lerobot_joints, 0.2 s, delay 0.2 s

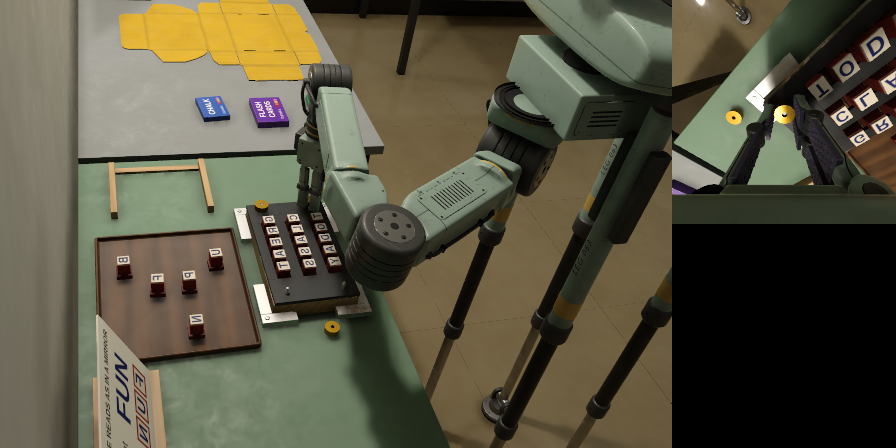R joints -37 89 80 135 84 98 126, 519 -166 61, 0 0 -100, 69 72 0, 23. Torso joints 618. Base. Camera 880 838 879, -30 -71 -63, -95 28 14
{"j1.pos": -37.5, "j2.pos": 88.6, "j3.pos": 80.1, "j4.pos": 135.0, "j5.pos": 83.9, "j6.pos": 97.9, "j7.pos": 125.8, "grip.pos": 19, "t1.pos": 617.8, "forward.pos": 0.0, "left.pos": 0.0, "turn_left.pos": 0.0}

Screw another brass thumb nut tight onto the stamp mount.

{"j1.pos": -37.5, "j2.pos": 87.7, "j3.pos": 80.0, "j4.pos": 135.2, "j5.pos": 84.6, "j6.pos": 98.7, "j7.pos": 157.4, "grip.pos": 32, "t1.pos": 618.0, "forward.pos": -0.1, "left.pos": -0.1, "turn_left.pos": 0.0}
